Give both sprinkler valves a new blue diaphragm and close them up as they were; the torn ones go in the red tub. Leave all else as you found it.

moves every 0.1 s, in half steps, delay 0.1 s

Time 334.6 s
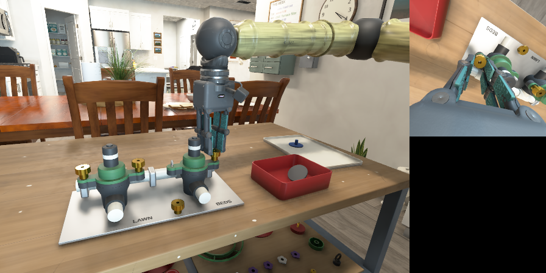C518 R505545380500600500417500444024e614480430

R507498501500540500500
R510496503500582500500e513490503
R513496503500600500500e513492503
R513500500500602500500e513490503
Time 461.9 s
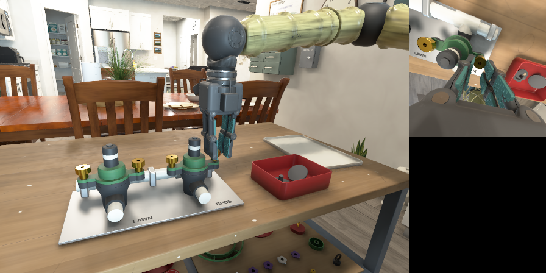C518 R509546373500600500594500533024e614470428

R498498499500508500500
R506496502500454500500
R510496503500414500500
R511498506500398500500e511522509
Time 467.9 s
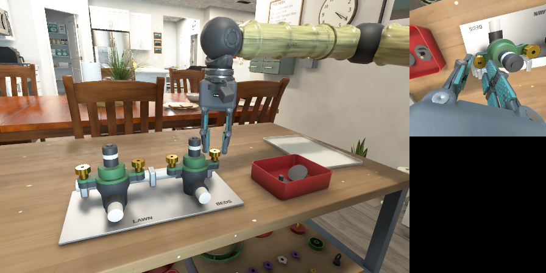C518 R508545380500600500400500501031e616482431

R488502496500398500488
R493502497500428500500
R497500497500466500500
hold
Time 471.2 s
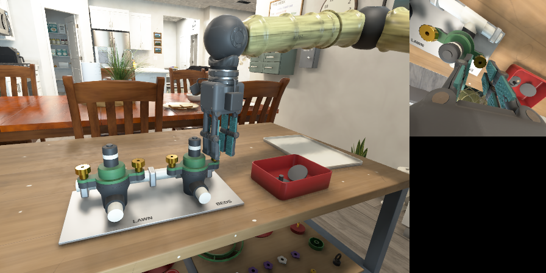C518 R510545374500600500576500565031e615472429

R506500512500400500500e508522506
R504502511500400500500e506518505
R500500510500400500500e505516504
R498498512500402500500e503514503
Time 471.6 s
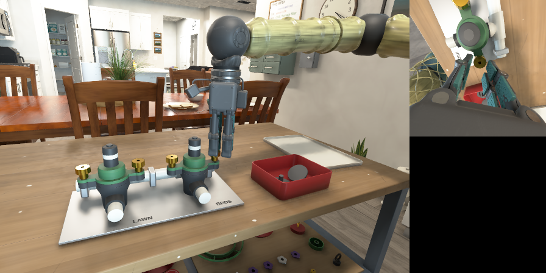C518 R511545376500600500510500599031e617477431

R497500510500402500500e499516502
R494502511500400500500e499514502
R492500509500400500500e497510500
R491498508500400500500e493514499
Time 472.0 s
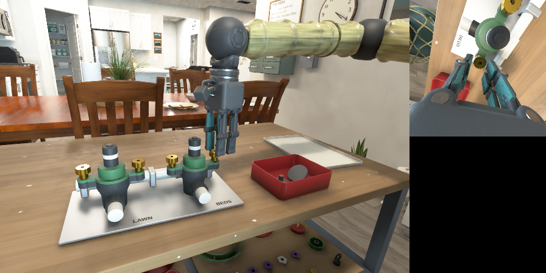C518 R510545378500600500440500580031e618480431

R491498505500400500500e493514499
R489502504500400500500e493512499
R486502501500398500500e487512497
R486500499500396500500e487512497
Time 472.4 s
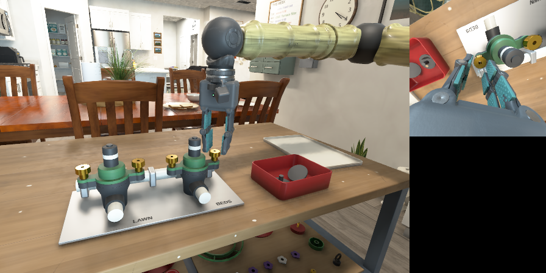C518 R508545380500600500402500518031e617483431

R488502496500396500500e487514497
R491502495500414500488
R495502496500452500500
R501502498502502501500
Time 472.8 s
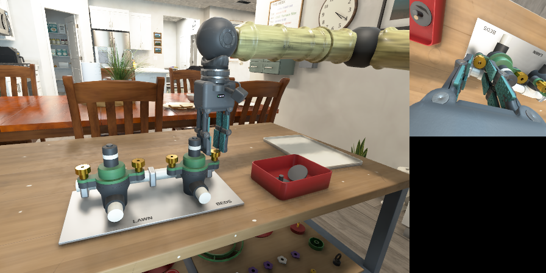C518 R506545380501600500414500448028e614485431

R506502502502556501500
R510502503500592500500
R512500502500604500500e515492504
R513500500500606500500e515496504
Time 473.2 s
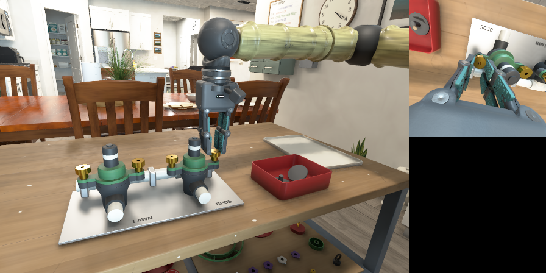C518 R507546380500600500403500477023e615483431

R513500497500602500500e507490501
R512500494500600500500e507488501
R509500492500600500500e503492500
R508500491498600499500
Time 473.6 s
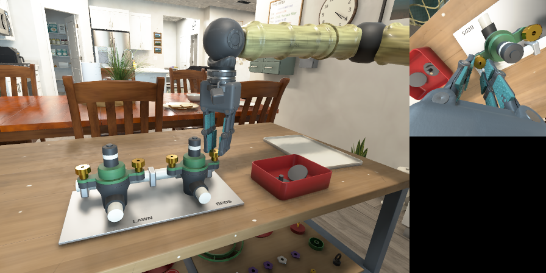C518 R509546379500600500414499551023e617482431

R506500489498600499500
R504500488500600500500
R503500487500600500500e497488497
R500500487500600500500e497490497
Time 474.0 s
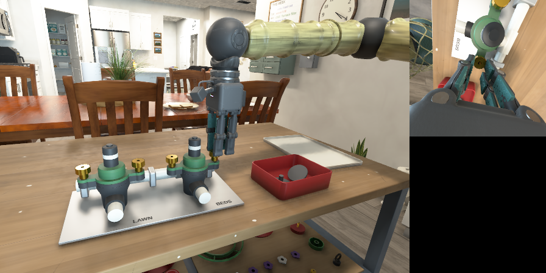C518 R511546377500600500471500596023e618478431

R499500486498598499500e491490495
R496500486498600499500e491486495
R494500488500602500500e489484494
R492500488500604500500e489484494
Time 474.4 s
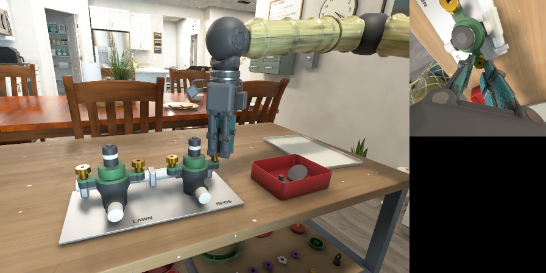C518 R511546375500600500544500590023e616476430

R489500491500604500500e488484493
R488500493500602500510e488484493
R491500495500578500508
R494500498500540500500
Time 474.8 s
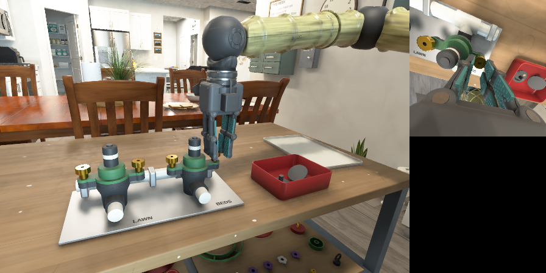C518 R509546373500600500594500534026e614472428

R502498501500486500500
R509496502500434500500
R512496504500404500500e514520509
R509498508499398502500
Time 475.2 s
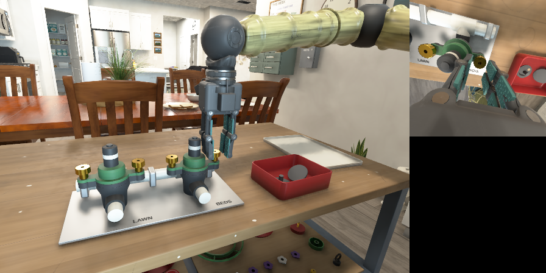C518 R509545373500600500592500539031e614471428

R508500509499396502500
R507500511500398500500e512516507
R505500509501400498500e508518506
R501500511500400500500e506518505
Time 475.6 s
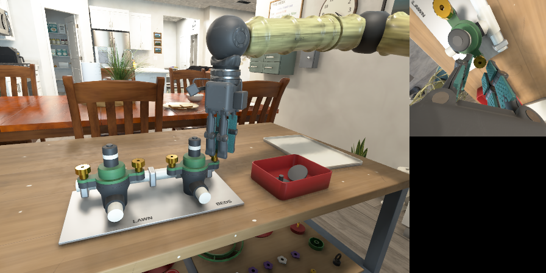C518 R511545375500600500539500592031e617476430

R498500512500400500500e505516504
R498500512500400500500e505514504
R497500510500400500500e499516502
R492500509500400500500e499514502
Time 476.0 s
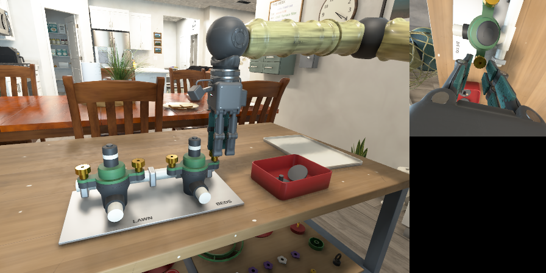C518 R511545378500600500467500594031e618479431

R491500508500402500500e497510500
R489500507500400500500e493512499
R489500504500400500500e494514501
R487500503500398500500e493510499
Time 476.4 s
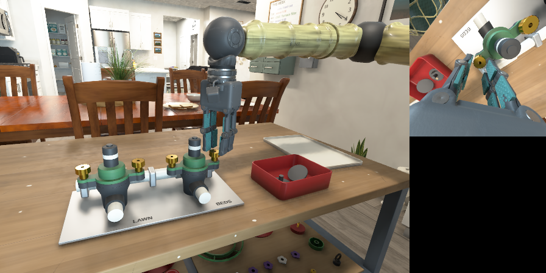C518 R509545379500600500412500547031e617482431

R487500500500396500500e493510499
R487500497500396500500e487512497
R488502496500400500488e487514497
R493504497500430500500
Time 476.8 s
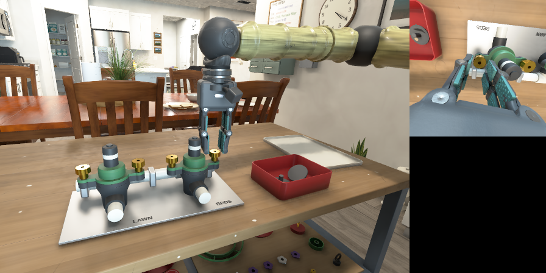C518 R507545380500600500404500472031e615485431

R497502497502468501500
R498502499502490501500
hold
hold
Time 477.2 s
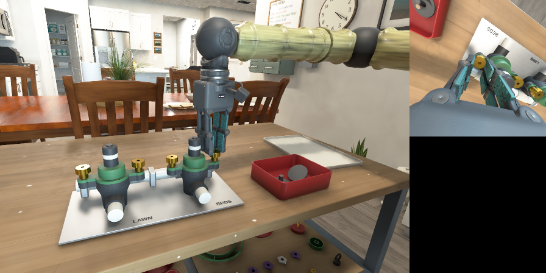C518 R506545379500600500419500442023e614485431

R504502501500544500500
R510502503500586500500
R513502503500604500500e515492504
R513502500500604500500e515494504
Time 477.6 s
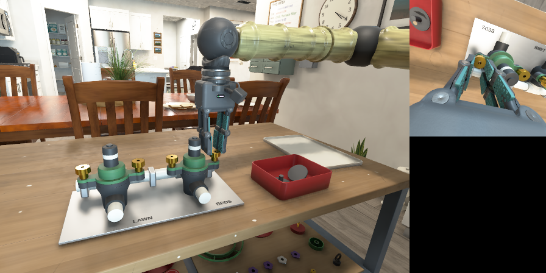C518 R507545380500600500405500469023e615484431

R513502497500604500500e509494502
R512502494500602500500e509492502
R511502493500600500500e507488501
R509502492498600499500e501488498
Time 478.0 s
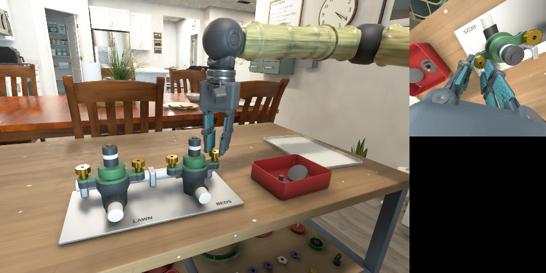C518 R509546380500600500410500544023e617483431

R508502491498600499500e501486498
R504502488500600500500e497490497
R503502487500600500500
R501502486498600499500
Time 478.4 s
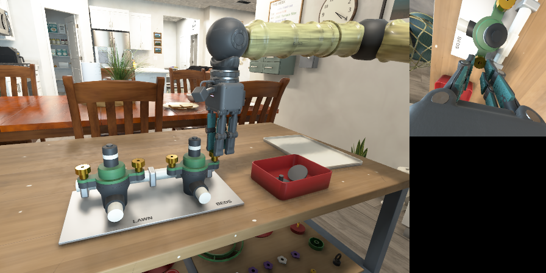C518 R511546378500600500464500593023e618480431

R499500486498600499500e495484496
R497502487498598499500e491490495
R494502488500598500500e493490497
R493502489500600500500e489486494
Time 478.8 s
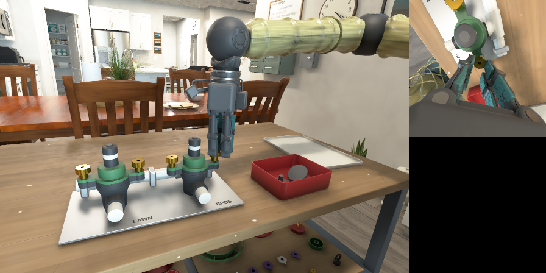C518 R511546375500600500537500593023e617476430

R490502490500600500500e489484494
R489502491500602500500e489484494
R489500494500594500510e488486493
R493500497498560499508
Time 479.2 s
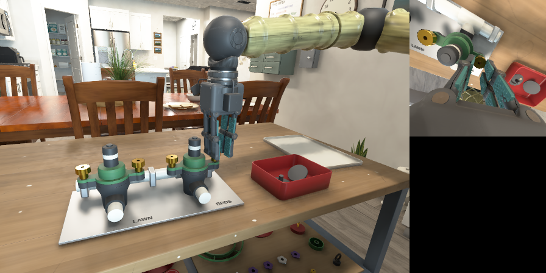C518 R509546373500600501590500543023e614473429

R498500499499516502500
R504498501499460502500
R510496503500416500500
R511496506500398500500e514518509
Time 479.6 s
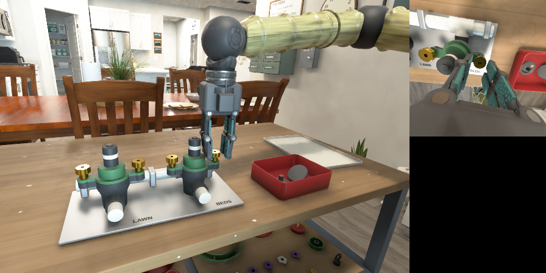C518 R509546373500600500595500530031e614472429

R508498509500396500500e509524508
R507500511500396500500e508522506
R505502509500398500500e511514506
R502500510500400500500e511512506
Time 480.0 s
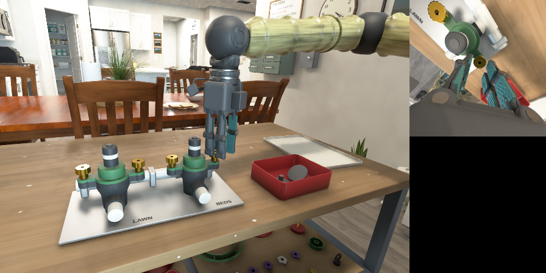C518 R511545375500600500548500588031e616476430

R501498511500402500500e505516504
R500500513500400500500e505516504
R497502510500400500500e505514504
R494500511500400500500e499514502
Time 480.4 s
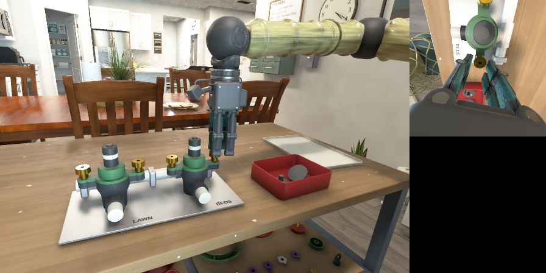C518 R511545377500600500475500597031e618479431

R492498509500402500500e499514502
R491500508500402500500e497510500
R491502505500400500500e493512499
R487500503500398500500e493510499
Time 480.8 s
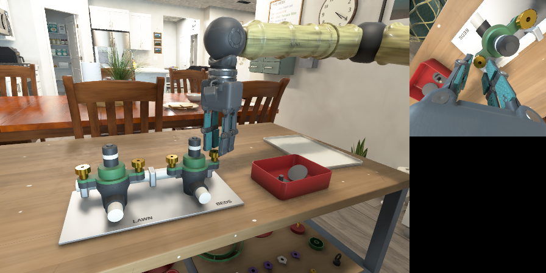C518 R510545379500600500416500555031e617482431

R486500501500398500500e493510499
R487500500500398500500e487514497
R488500496500396500500e487512497
R489504494500412500488e491506498
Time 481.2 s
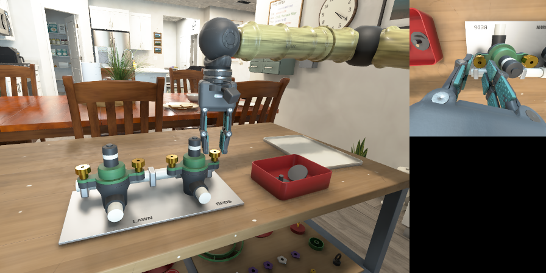C518 R507545380500600500402500482031e615485431

R493504497500448500500e496504499
R500500500500496500489e500502500
R506500502502552501500e510496503
R510500503502590501500
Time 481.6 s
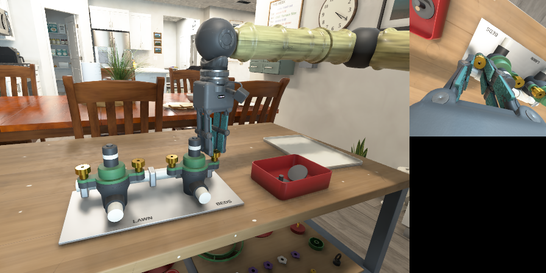C518 R506546379501600500416500446024e614486431

R512500502500602500500
R513500500500602500504e509492502
R508500499500572500500e506502502
R503500500500532500500
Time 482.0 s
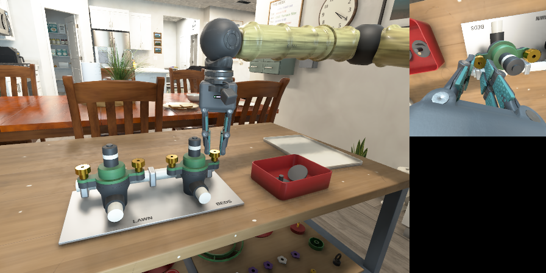C518 R508546380500600500401500513023e616483431

hold
R500500500
hold
hold
R503500500500516500500
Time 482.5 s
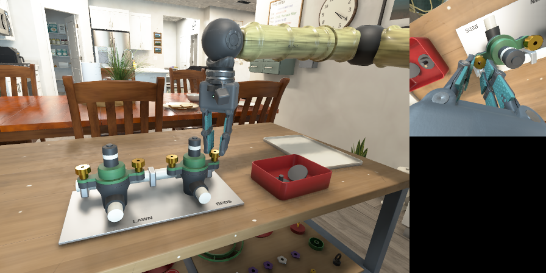C518 R509546380500600500404500527023e617484431

R504500498500532500500
R504500498500538500500
R504500498500536500500
R504500498500538500500
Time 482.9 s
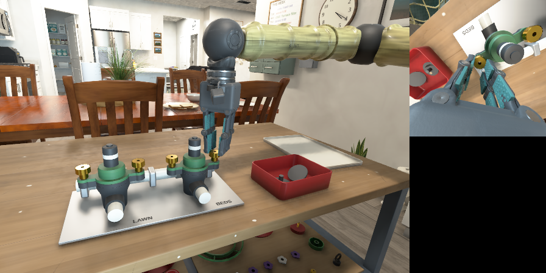C518 R509546380500600500410500545023e617483431

R504500498500538500500
R504500498500538500500
R505500497500538500500
R504500495500538500500e500502500
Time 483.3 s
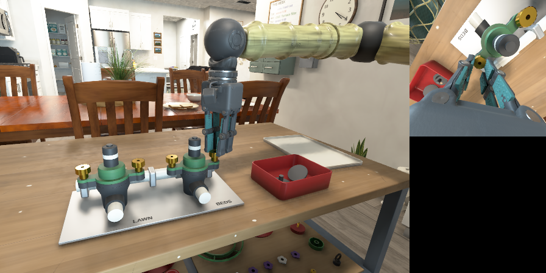C518 R510546379500600500427500568023e618481431

R504500495500538500500
R504500495500536500500
R504500495498536499500
R504500495498538499500
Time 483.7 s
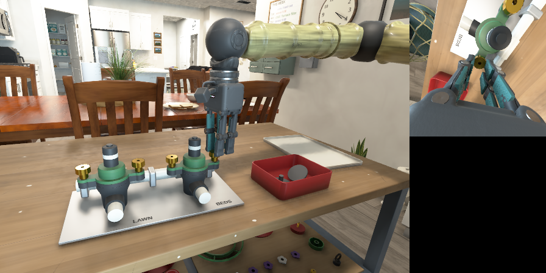C518 R511546378500600500448500586023e618481431

R502500494500538500500
R502500494500536500500
R502500494500538500500e500500500
R502500494500538500500
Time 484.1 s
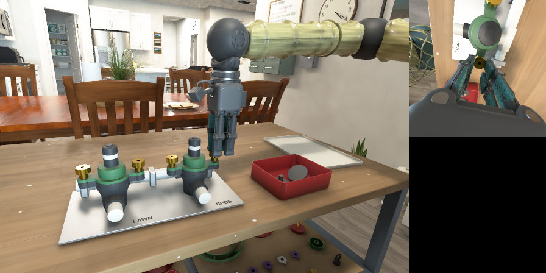C518 R511546377500600500475500597023e618479431

R501500496498538499500
R501500496498536499500
R499500494500538500500
R499500494500538500500
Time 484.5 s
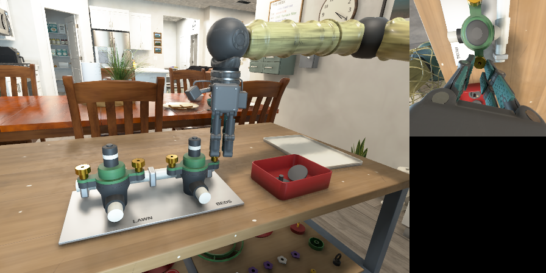C518 R511546376500600500503500600023e618478431

R499500494500538500500
R499500494500538500500e494502498
R499500494500536500500
R499500494500536500500
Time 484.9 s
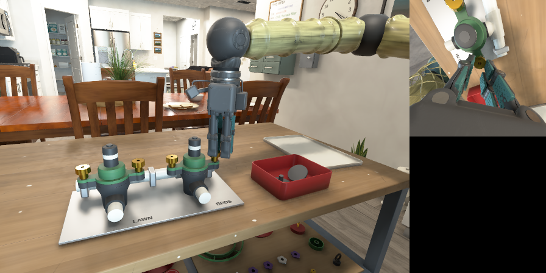C518 R511546375500600500531500595023e617477431

R499500494500538500500
R498500493500538500500
R497500495498536499500
R497500495498538499500
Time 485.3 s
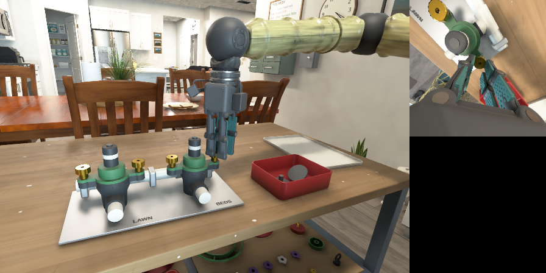C518 R510546375499600500556500583023e616476430

R497500495500538500500
R497500495500536500500e494498498
R497500495500536500500
R497500495500538500500
